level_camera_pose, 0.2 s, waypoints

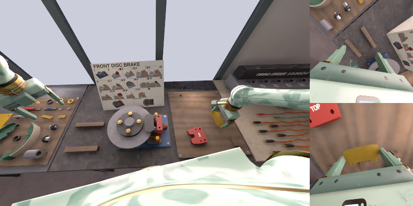R 377 549 288, -1 100 0, -11 0 99, 103. L -439 356 227, 0 100 0, 72 0 69, 89. Base. Head -12 54. Camera 601, 0 81 59, 100 0 0
R594637322499600500489500599103 L390589307500600500572500569089 B500500500 E500500

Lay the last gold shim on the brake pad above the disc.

R579633320499600499490501599099
